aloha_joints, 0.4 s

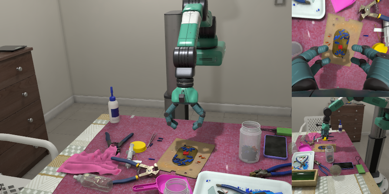R joints 89 65 58 1 47 86, 79 -685 120, 2 -17 -98, -100 -8 0, 54, tips 18 -35 135, 18 35 135, -18 35 135, -18 -35 135. Torso joints 834. Camera 267 -1653 615, -30 89 -35, 95 30 -6
[1.548, 1.141, 1.011, 0.016, 0.814, 1.505, 0.43, 0.018, -0.035, 0.135, 0.018, 0.035, 0.135, -0.018, 0.035, 0.135, -0.018, -0.035, 0.135, 0.834]

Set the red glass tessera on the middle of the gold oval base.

done
